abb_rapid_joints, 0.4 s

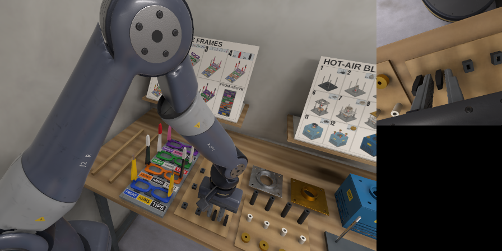R joints 76 43 98 0 39 -41, 161 -401 27, 0 0 -100, 56 83 0, 22. Torso joints 494. Camera -154 -221 568, 81 -19 -55, -18 -98 8
MoveAbsJ [75.8,42.8,98.3,-0.1,38.7,-41.4], vmax, fine, tool0;
g_MoveTo 21.6;
Set_torso [494.0];

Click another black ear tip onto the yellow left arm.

MoveAbsJ [75.8,43.4,98.5,0.1,37.6,-41.6], vmax, fine, tool0;
